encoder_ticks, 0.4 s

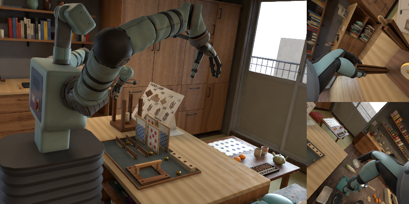R joints 36 129 -9 104 145 -81 41, 380 -407 525, 0 0 -100, 100 0 0, 81, tips 13 -10 103, 18 89 104, 3 89 105. L joints 85 72 -98 71 113 -110 140, 491 515 197, -24 -6 -97, 2 -100 6, 19, tips 12 -24 106, 18 -56 106, 2 -55 105. Torso joints 305. Base. Camera -251 -1069 664, 53 80 -27, 84 -53 8
2458,3518,1948,3232,3703,1121,2510,81,13,-10,103,18,89,104,3,89,105,3012,2863,930,2857,3339,796,3636,19,12,-24,106,18,-56,106,2,-55,105,305,0,0,2048

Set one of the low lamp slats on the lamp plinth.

2459,3518,1948,3232,3703,1121,2509,81,13,-10,103,18,89,104,3,89,105,3050,2884,931,2872,3369,748,3642,35,12,-15,105,17,-62,105,3,-63,105,305,0,0,2048
